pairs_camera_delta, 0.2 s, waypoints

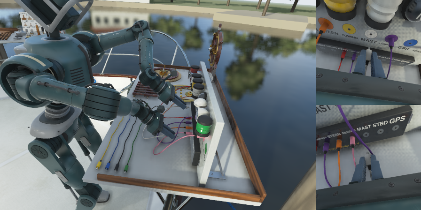R 65 135 835, 77 59 26, -10 51 -85, 13. L 116 1 842, 77 59 25, -12 52 -85, 13. Base. Camera 1494, 6 -85 -52

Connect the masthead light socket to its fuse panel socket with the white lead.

R: position x=+23 y=+7 z=-1 rotation rx=+0.3 ry=+0.3 rz=+0.1 grip=-13 | L: position x=+15 y=+8 z=+4 rotation rx=-0.2 ry=-0.3 rz=-0.2 grip=-13 | base forward=+0 left=+0 turn_left=+0.0
